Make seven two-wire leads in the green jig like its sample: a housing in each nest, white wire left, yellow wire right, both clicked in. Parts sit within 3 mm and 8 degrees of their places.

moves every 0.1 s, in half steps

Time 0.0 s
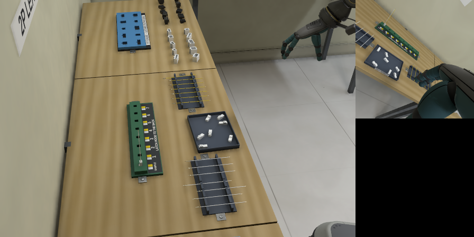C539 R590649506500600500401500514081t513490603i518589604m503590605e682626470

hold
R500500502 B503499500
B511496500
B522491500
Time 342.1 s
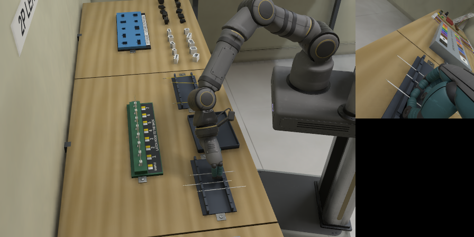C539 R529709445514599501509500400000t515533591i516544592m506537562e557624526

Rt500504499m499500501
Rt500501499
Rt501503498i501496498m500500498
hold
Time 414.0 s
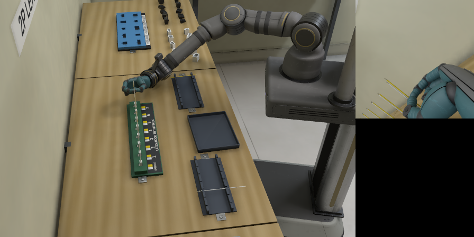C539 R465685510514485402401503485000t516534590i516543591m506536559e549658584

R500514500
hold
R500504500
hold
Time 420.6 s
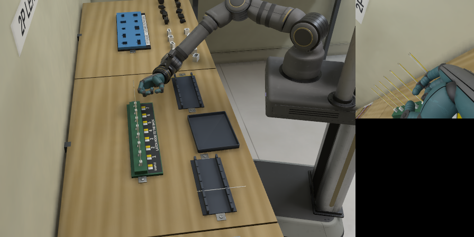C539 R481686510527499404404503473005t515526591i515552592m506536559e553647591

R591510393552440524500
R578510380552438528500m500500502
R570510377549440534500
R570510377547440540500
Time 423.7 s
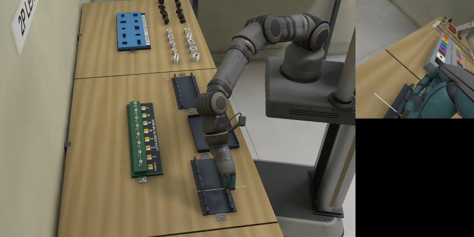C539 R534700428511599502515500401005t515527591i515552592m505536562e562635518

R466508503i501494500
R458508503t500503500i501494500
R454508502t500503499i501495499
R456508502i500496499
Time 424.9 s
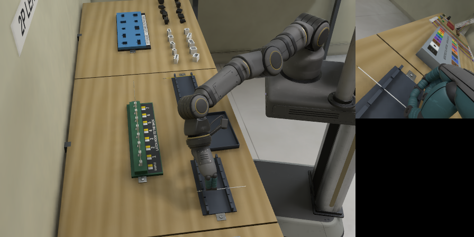C539 R523703429511599502514500401000t514534590i516542591m505536559e565657510

Rm500501498e509520493
R502498504 B501501500
R504498504 B502502500
R506500504
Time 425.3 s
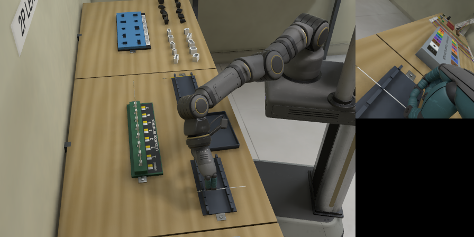C539 R523702429511599502514500401000t514533590i516542591m505537558e566659509

Ri500498499
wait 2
Rt500502499
hold
Ri501499499
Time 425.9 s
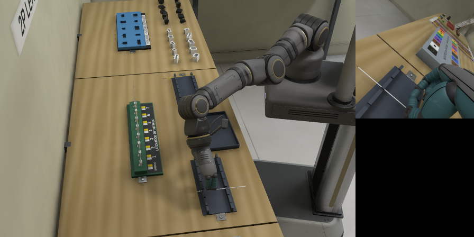C539 R523703429511599502514500401000t514533590i516542591m505537558e567662508

Rt501501499
hold
hold
hold
R500496500
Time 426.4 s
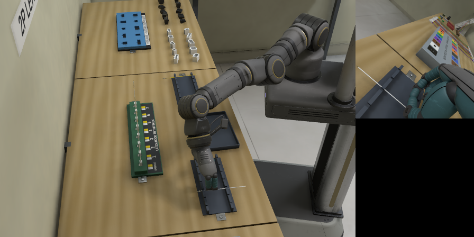C539 R523703429511599502514500401000t515533590i517543591m505537558e567662508

R500494498
R500490496498500498500i500498499
R500488494496500498500t500502499e479452516
R504484496e476440520
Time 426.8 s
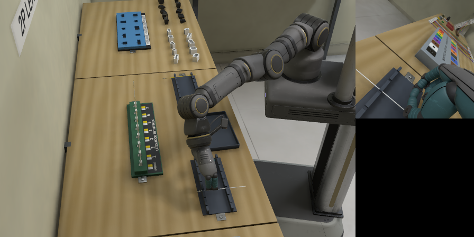C539 R523702428512599501514499401000t515533590i517543591m505537558e565658509

R508482501496500498500
R515482507
R523482514
R528486522
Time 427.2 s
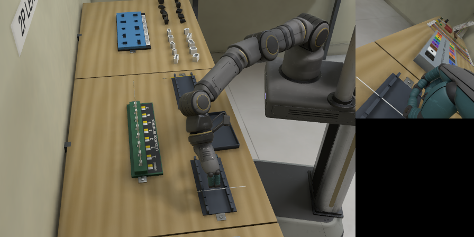C539 R525699428513599500514498401000t515533590i517542591m505537558e561644515

R532490531500498502500
R533494537502498502500
R533498539504500502500
R531500537
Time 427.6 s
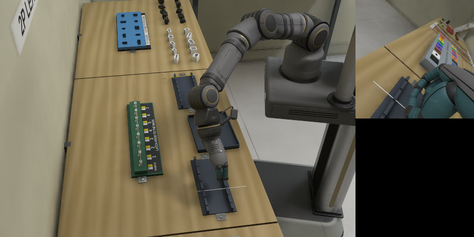C539 R531698433512599500515498401000t515533590i517542591m505537558e559632522

R524502530
R515500519502500500500
hold
hold
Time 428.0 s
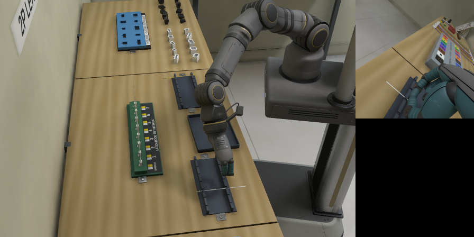C539 R534698437511599501515500401000t515533590i517542591m505537558e560627526

hold
B502502500
B509509500
R498500502 B519518500
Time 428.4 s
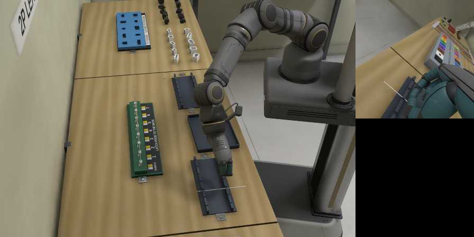C539 R532697435511599502515500401000t515533590i517542591m505537558e558627525

B525524500
B523522500
B513513500
hold
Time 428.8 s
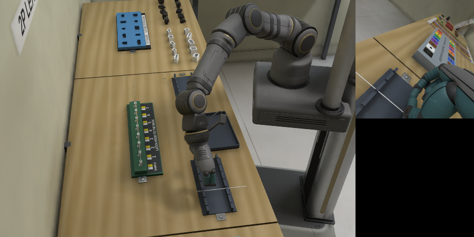C539 R522698429512599502515500401000t515533590i517542591m505537558e548627518

hold
hold
hold
hold
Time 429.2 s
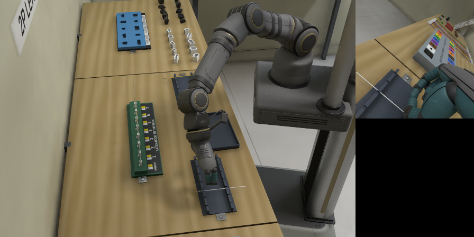C539 R523698429511599502515500401000t515533590i517542591m505537558e549627518

hold
R498502502
R496506502
R496512500
R494514500
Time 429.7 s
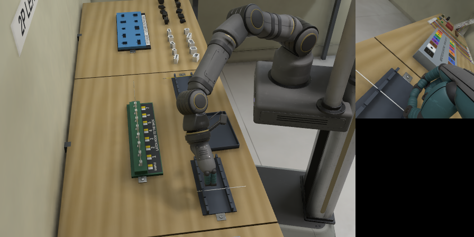C539 R522699429511599502515500401000t515533590i517542591m505537558e548628518

R494516500
R494516500
R494514500
R496516500
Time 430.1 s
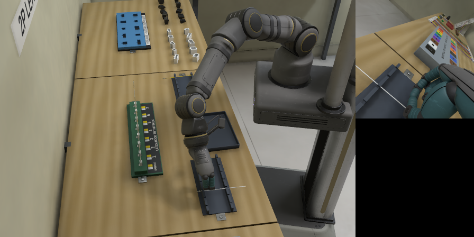C539 R521702429511599502515500401000t515533590i517542591m505537558e548630517

R496538502
R498556504
R499546512500510500500
R499516518500518500500
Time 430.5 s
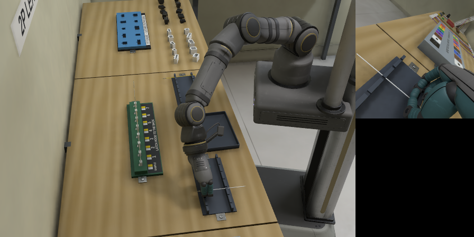C539 R521709429511599501512500401000t515533590i517542590m505537558e546633516

R499500516t500499500i499502501m500499501
R500496506t500495501i499507502m500499503
R500496498t500492501i499511502m500500504
Ri498511502m500500504
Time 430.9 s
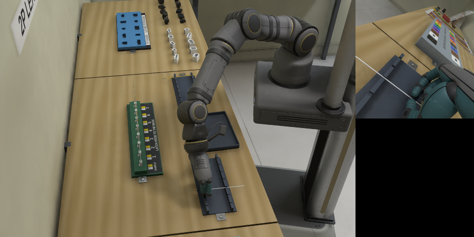C539 R521708430511599501507500400000t515529590i516548591m505536560e547631517

hold
Rt500499500i499502500m500500501
R500496502
Ri500499500
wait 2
R512492501
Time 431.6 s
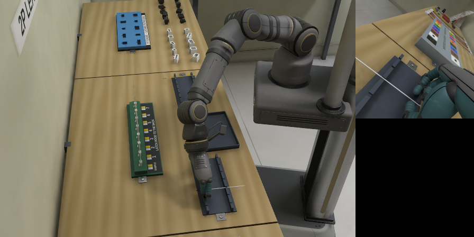C539 R521708430511599501507500400007t515526590i515553592m505536562e547630517

R528484498
R554468496
R573458496500502500500
R571458496
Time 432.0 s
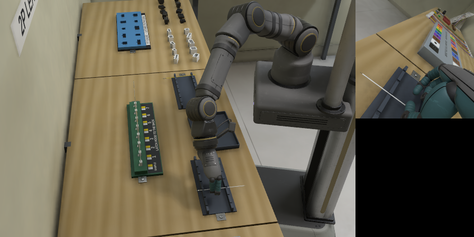C539 R528704429511599501507500400007t515526590i515553592m505536562e550624518

R554468496
R530482498
hold
hold
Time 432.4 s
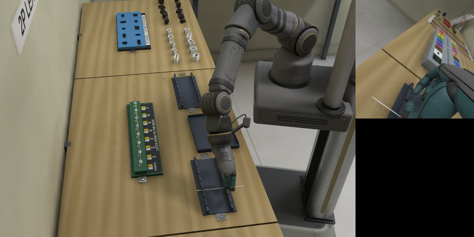C539 R535700428511599501506500400007t515526590i515553592m505536562e553619519

R500498502
Rt500501500
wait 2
R501508508498498500500
R503518512498496498500
R504534520500492496500
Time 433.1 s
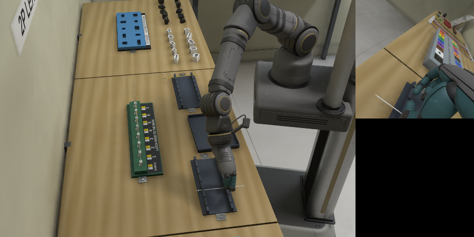C539 R536702429512599500508500400006t515527590i515553592m505536562e552620519

R504542520500492494500t500501500i500498500
R503540518500494496500t500503500i501496500
R501526510500496498500t500504500i501496500
Ri501495500
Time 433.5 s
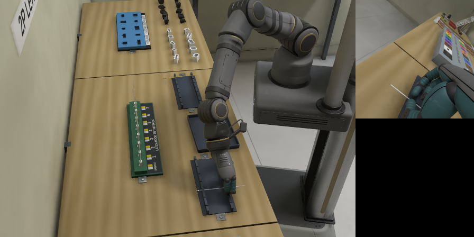C539 R536708432514599501511500401002t515529590i516550592m505536562e549623520

R500504502t500503500i500496500
R500500502t500503500i500495500
Rt500503500i500495500
Rt500503500
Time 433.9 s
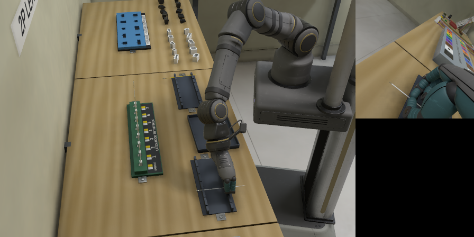C539 R536708432514599502511500401000t515533591i516544592m505536562e549624520

Rt500504500
Rt500502500
Rt500501499i501497498m500500499
Rt500503497i501494496m500500497
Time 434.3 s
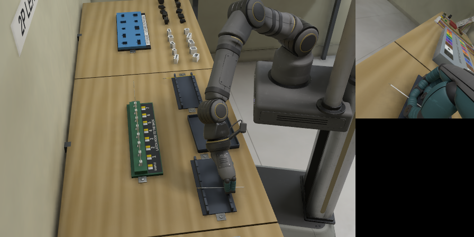C539 R536708432514599502511500401000t515534591i516543592m505536562e549624520

R500496502
R500486502t500505497m500500497
R498472504500502498500m500500497
R491452513500506494500
